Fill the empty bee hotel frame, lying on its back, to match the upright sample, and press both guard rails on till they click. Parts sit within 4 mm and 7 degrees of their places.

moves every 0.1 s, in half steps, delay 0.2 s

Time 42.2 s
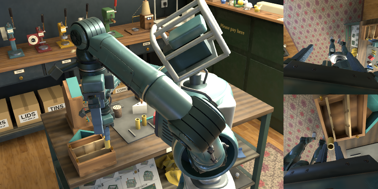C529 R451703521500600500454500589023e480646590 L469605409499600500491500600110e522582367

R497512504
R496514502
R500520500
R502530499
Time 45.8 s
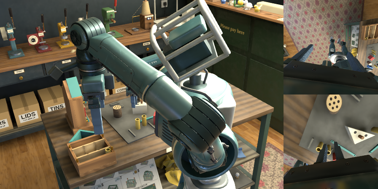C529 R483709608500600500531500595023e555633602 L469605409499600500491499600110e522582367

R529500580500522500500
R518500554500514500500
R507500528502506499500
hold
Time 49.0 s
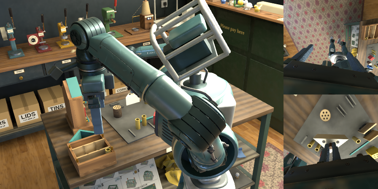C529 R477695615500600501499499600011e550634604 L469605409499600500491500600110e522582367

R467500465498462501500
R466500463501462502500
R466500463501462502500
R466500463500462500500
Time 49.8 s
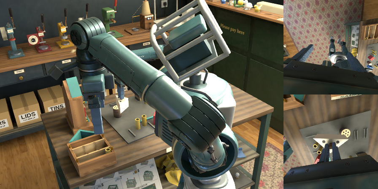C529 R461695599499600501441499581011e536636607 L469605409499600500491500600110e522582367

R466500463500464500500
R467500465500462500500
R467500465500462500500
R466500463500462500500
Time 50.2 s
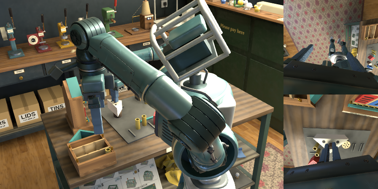C529 R455696592500600500423499564011e527637607 L469605409499600500491500600110e522582367

R466500463500462500500
R467500465501462502500
R467500465501462502500
R466500463500462500500
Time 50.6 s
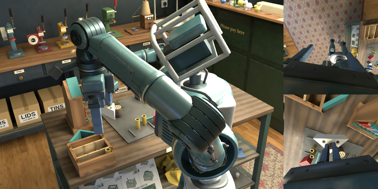C529 R447696584500600500408500539011e517640607 L469605409499600500491500600110e522582367

R466500463500462500500
R465500466500462500500
R465500466500464500500
R466500463500464500500
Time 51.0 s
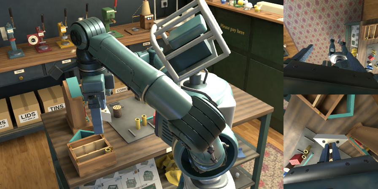C529 R439696575500600500400500507011e508642604 L469605409499600500491500600110e522582367

R466500463500462500500
R466500463500462500500e456498484
R466500463501462502500e457498481
R466500463501462502500
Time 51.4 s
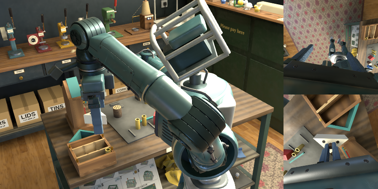C529 R432696568500600500402500483011e498644601 L469605409499600500491500600110e522582367

R467502465500462500500
R465500466500462500500
R466500463500462500500
R469500464500464500500
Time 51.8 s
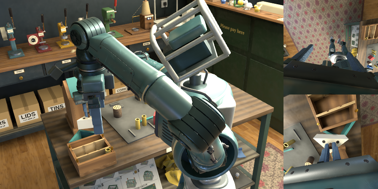C529 R424697559500600500412500452011e489645596 L469605409499600500491500600110e522582367

R475500472500472500500
R482500482501480502500
R491500491
hold
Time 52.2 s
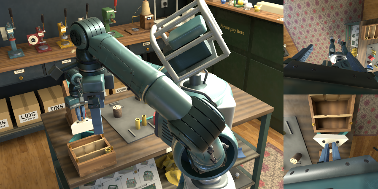C529 R418697553500600500425500434011e482645592 L469605409499600500491500600110e522582367

hold
R501516502499500498500
R501532502
R501532502
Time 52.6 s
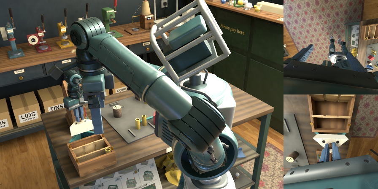C529 R418697553499600500426500433011e482646591 L469605409499600500491500600110e522582367

R500520500
R500512500
R500510500
R498506501
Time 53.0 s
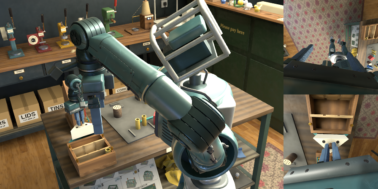C529 R418704553500600500426500433011e482647591 L469605409499600500491500600110e522582367

R499504503
R499504503
R501508502
R500506500
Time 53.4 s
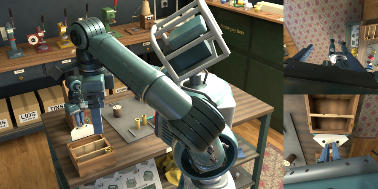C529 R418705554500600500426500433011e482648591 L469605409499600500491500600110e522582367

hold
hold
hold
R501522497
R501544497
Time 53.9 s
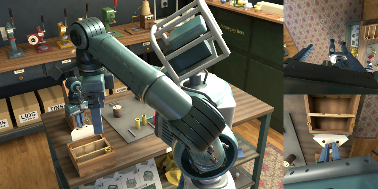C529 R418706554500600500426500433011e482648591 L469605409499600500491500600110e522582367

R500552500
R500546500498500501500
R500530500
R500510500
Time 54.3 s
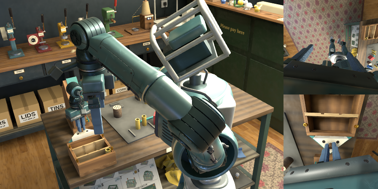C529 R418716554500600500426500433011e482651591 L469605409499600500491500600110e522582367

hold
hold
hold
R500500500500500500510
R500500500500500500508
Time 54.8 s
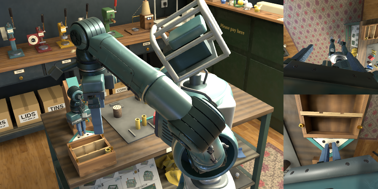C529 R418717553500600500426500433011e482652591 L469605409499600500491500600110e522582367

hold
hold
R500496500500500500540
R504482503500502500500
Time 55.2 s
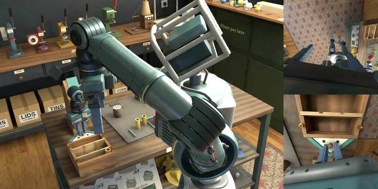C529 R418717553500600500426500433019e482652591 L469605409499600500491500600110e522582367

R511466508500504500500
R534464523500510500500
R557472538500518500500
R571484552500524500500
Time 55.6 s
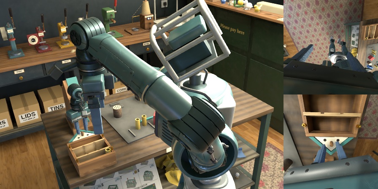C529 R419712555500600500424500435041e485650593 L469605409499600500491499600110e522582367

R578496557499528498500
R577502564499528498500
R571502570499528498500
R563504578499530498500
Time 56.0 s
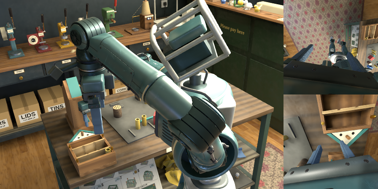C529 R435709566500600500413499450059e503645603 L469605409499600500491499600110e522582367

R555504584500532500500
R546506589500530500500
R536506594499530498500
R528508596499530498500
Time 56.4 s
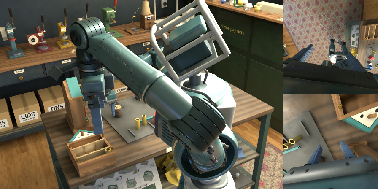C529 R450710586499600500404499473059e520640607 L469605409499600500491499600110e522582367

R521508599500530500500
R515508597500528500500
R508506592502526499500
R505504573502520499500
